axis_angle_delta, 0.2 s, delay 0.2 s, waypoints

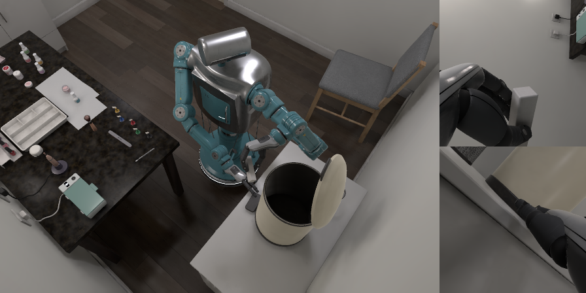R 349 364 801, 11 52 -85, 18 83 53, 29, tips 56 104 74, 27 143 97, 4 152 104. L 437 414 1248, 63 17 -76, -62 69 -36, 18, tips 16 -27 124, 21 -62 124, 4 -58 126. Camera 868 643 2246, -37 -32 -87, -64 77 -1

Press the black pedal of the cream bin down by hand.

right position: 0.1 -0.5 -1.0; rotation: -0.95 0.28 -0.12 3.0; gripper: 1.4; thumb: 0.0 0.0 0.0; index: 0.0 0.0 0.0; middle: 0.2 -2.3 1.8
left position: -2.3 13.0 -0.4; rotation: 0.07 0.02 1.00 12.5; gripper: 0.1; thumb: -0.1 -1.6 -0.3; index: -0.1 0.5 -0.1; middle: 0.0 0.9 -0.5
